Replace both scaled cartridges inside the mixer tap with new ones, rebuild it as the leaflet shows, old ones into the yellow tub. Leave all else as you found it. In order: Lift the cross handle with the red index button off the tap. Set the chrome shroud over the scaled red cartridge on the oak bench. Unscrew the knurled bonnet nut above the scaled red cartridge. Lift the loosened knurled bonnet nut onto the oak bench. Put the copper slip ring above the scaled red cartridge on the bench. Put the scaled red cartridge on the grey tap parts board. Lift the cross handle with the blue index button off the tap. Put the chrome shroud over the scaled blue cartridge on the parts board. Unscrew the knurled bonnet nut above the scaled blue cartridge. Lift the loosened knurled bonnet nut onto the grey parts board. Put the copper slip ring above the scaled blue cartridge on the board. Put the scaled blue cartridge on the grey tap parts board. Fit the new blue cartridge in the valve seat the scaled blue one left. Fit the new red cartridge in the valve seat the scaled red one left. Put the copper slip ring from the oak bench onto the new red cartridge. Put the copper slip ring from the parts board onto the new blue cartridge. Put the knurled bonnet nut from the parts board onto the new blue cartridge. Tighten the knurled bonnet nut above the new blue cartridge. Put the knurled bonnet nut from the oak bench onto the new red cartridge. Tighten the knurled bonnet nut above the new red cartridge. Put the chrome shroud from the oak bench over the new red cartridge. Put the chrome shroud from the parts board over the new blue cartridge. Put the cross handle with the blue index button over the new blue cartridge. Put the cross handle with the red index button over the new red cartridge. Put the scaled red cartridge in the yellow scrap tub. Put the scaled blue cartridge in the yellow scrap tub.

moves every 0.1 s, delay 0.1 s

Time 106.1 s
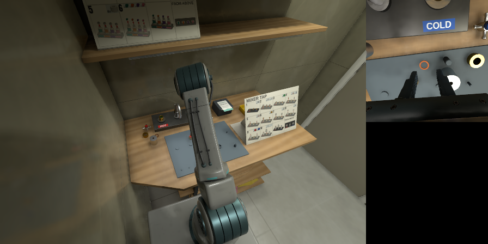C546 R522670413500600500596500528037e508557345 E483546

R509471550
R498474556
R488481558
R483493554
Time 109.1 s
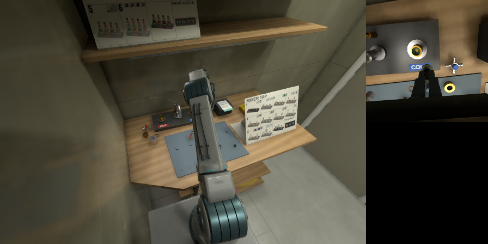C546 R533661434500600501596500528007e516569354 E483546

R551510458
R551513459
R549517461
R545519465
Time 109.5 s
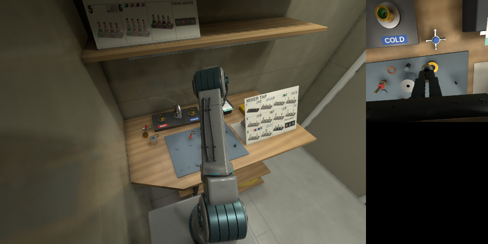C546 R551665419500600500596500528007e525560349 E483546

R532523475
R519524486
R507526494
R502526498
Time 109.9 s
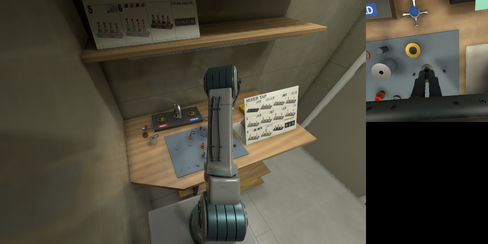C546 R563674410500600500596500528007e531562350 E483546

R500521500
R500514500
R500506500
hold
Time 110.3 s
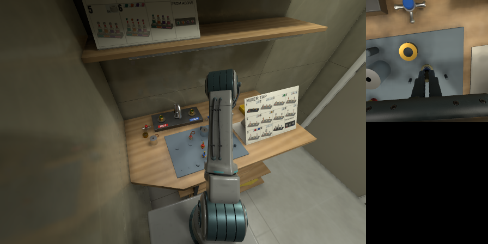C546 R563682410500600500596500528007e532565352 E483546

hold
R500503500500500500527
hold
hold
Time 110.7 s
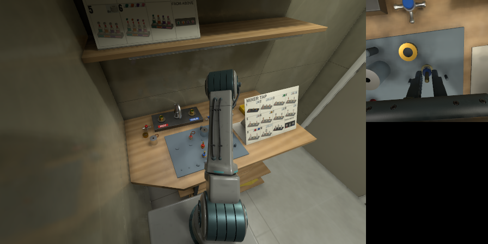C546 R563682410500600500596500528034e532565352 E483546

hold
R500493499
R500482500
R498474497
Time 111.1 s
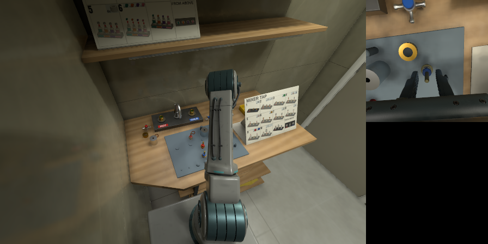C546 R563680410500600500596500528034e531564351 E483546

R494474493
R486479481500500500503e487477484
R477485465e482471477
R469491452
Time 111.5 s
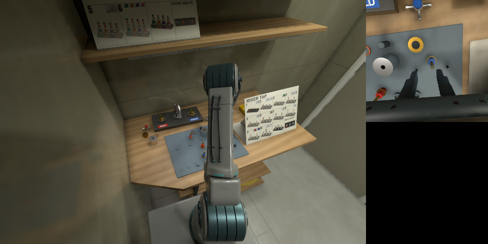C546 R558671403500600500596500528037e527554344 E483546

R465496445
R464500444
R464503443
R465505444
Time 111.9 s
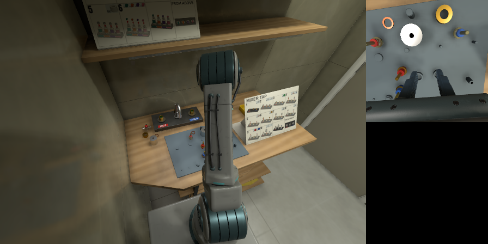C546 R544670381500600501596500528037e520542332 E483546

R466505446
R472504454
R479502466
R488501480
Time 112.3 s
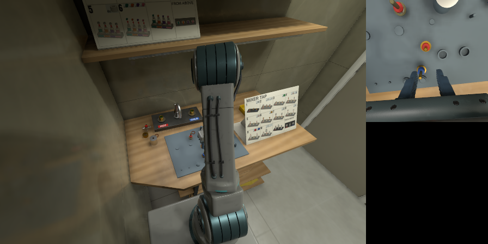C546 R532672363500600501596500528037e517536323 E483546

hold
R499500498
hold
hold
R501511500
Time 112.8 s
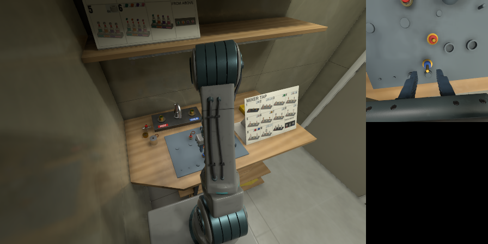C546 R531672360500600500596500528037e516535322 E483546

R501521500
R501525500
R501519500
R500510499
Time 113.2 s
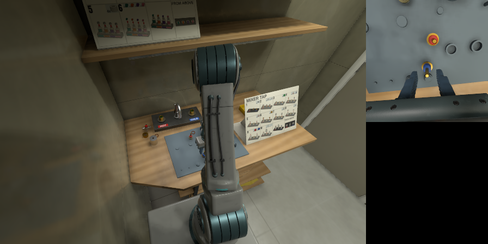C546 R531680360500600500596500528037e518540329 E483546

R500503500500500500463
hold
R500500500
hold
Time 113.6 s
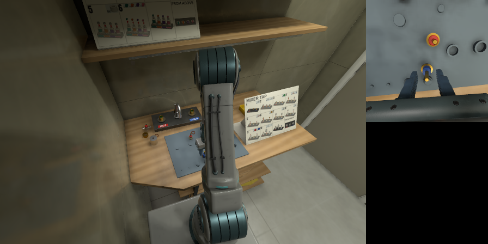C546 R531681361500600500596500528019e519541330 E483546

hold
hold
R500498500
R500487500
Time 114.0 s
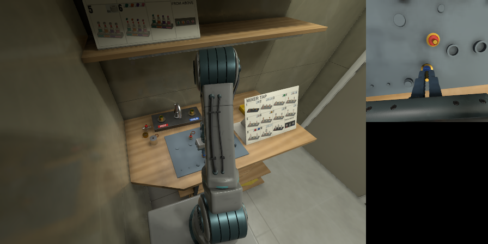C546 R531681360500600500596500528007e519541330 E483546

R500473501
R498462507
R497458516
R494464534e485494487
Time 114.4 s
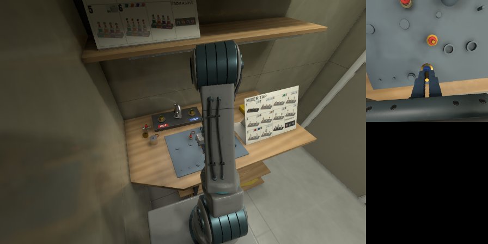C546 R531668363500600500596500528007e516534320 E483546

R492472551
R490484563
R491492568
R491498568
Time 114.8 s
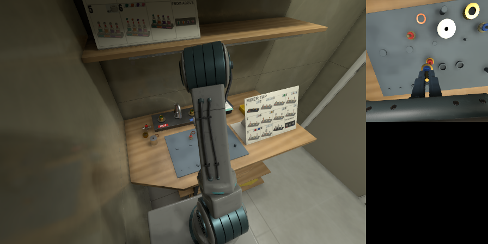C546 R527660386500600499596500528007e510539326 E483546

R490500569
R490503569
R490504568
R490504568
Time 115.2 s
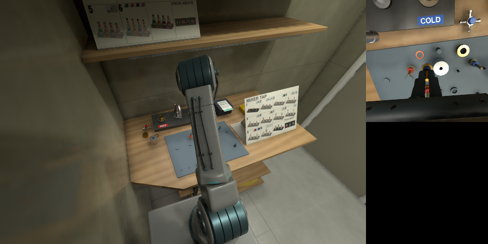C546 R524660413500600499596500528007e508553342 E483546

R489504567
R488504564
R489505559
R491504548
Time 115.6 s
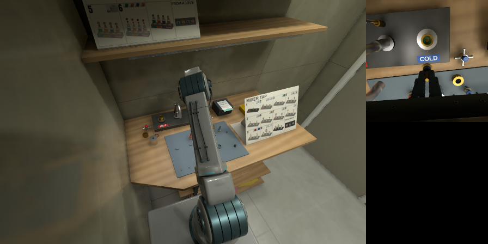C546 R519662438500600499596500528007e510574356 E483546

R494505534
R496503519
hold
hold
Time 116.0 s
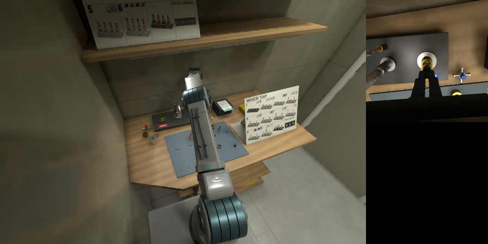C546 R517663448500600500596500528007e513587362 E483546

hold
hold
R501506500
R501511500
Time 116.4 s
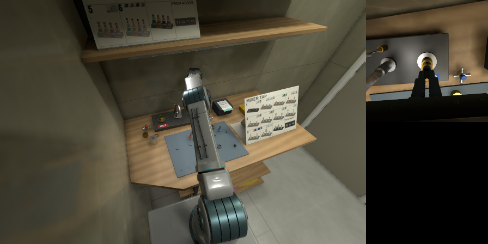C546 R517663448500600500596500528007e513587362 E483546

R501513500
R500511500
R500510500
R500509500
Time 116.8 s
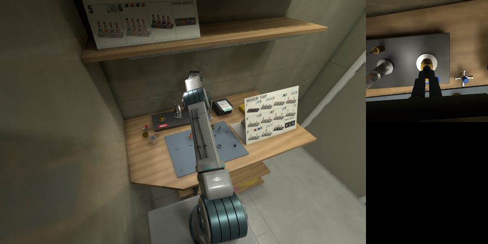C546 R517668448500600500596500528007e513589362 E483546

R500505500
hold
hold
R500503500500500500529
hold
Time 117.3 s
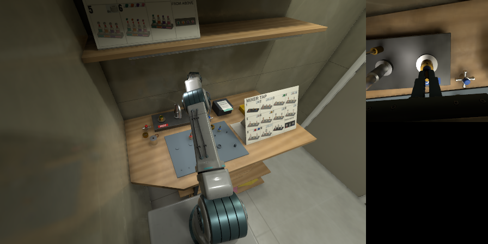C546 R517669448500600500596500528007e513590363 E483546

hold
hold
R501493499
R501482500
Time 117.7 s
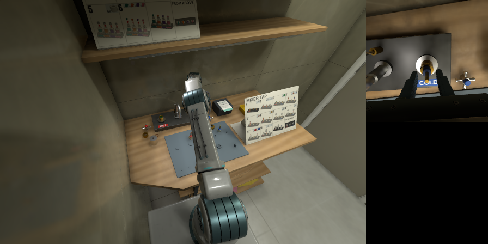C546 R517670448500600500596500528036e513590362 E483546

R501475496
R501475490e494476492
R503484477e489463484
R507492461e488450476
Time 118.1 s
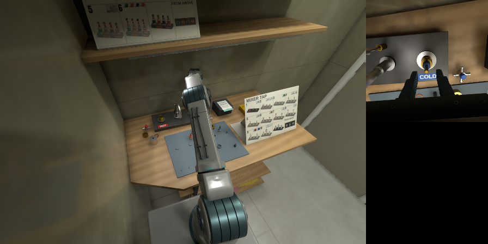C546 R518661445500600500596500528036e511580359 E483546

R510501445e490444470
R512507437e493448468
R513513435
R513515435
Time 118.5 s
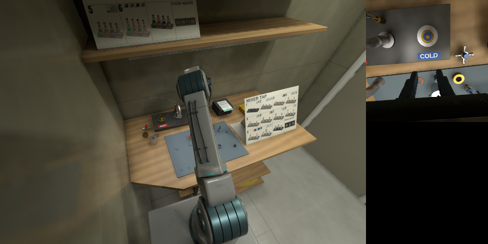C546 R522662424500600501596500528036e508559346 E483546

R513516434
R513515435
R513514436
R513513438
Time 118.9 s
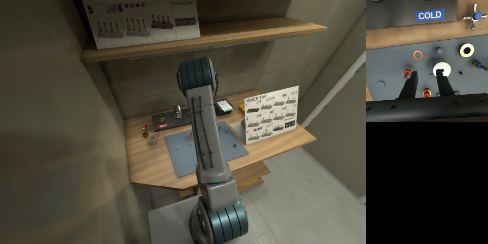C546 R527668398500600501596500528036e511547336 E483546

R511510445
R507506459
R504503475
hold
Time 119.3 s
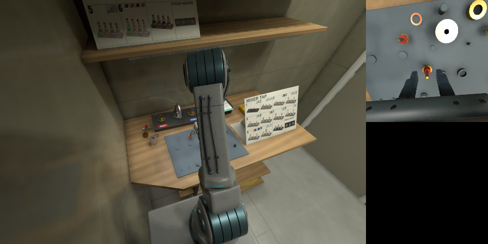C546 R530672379500600501596500528036e514541330 E483546

R501501497
hold
hold
R501511500
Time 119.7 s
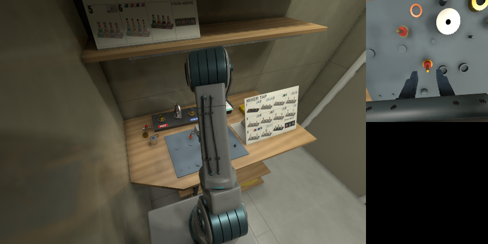C546 R531672377500600500596500528036e514541330 E483546

R502521500e499513515
R501525500
R500519501
R500510500
